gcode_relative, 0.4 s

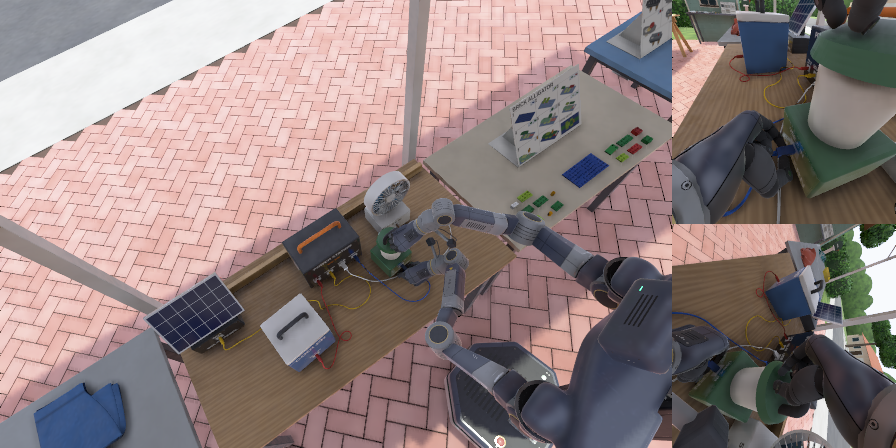R 662 14 209, 45 -5 -89, 10 100 -1, 1, tips 15 35 124, 16 58 125, 7 43 74, -10 40 66, -21 39 60. L 631 17 34, 62 -7 -78, -13 -99 -2, 1, tips 15 -34 106, 19 -56 109, 7 -45 63, -11 -43 56, -22 -41 51. Base. Camera 308 483 1426, 42 -27 -87, -71 -69 -13

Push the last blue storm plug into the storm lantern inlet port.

T1 G91 G1 X0.4 Y0.1 Z0.0
T2 G91 G1 X-3.6 Y0.5 Z-0.2 A0.0 B0.0 C0.0 S0.0
